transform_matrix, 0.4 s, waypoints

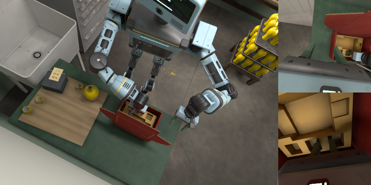R 481 41 49, 1 1 -100, -15 -99 -1, 24. L 550 272 253, 42 -10 -90, -24 -97 0, 62. Base. Camera 820 -19 1137, -40 4 -92, -30 94 17
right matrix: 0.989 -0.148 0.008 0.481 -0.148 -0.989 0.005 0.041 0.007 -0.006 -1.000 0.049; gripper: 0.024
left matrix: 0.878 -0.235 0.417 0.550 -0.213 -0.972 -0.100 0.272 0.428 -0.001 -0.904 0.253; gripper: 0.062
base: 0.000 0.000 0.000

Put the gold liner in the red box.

right matrix: 0.989 -0.148 0.009 0.481 -0.149 -0.989 0.007 0.041 0.008 -0.008 -1.000 0.043; gripper: 0.019
left matrix: 0.878 -0.235 0.416 0.550 -0.213 -0.972 -0.100 0.272 0.428 -0.001 -0.904 0.253
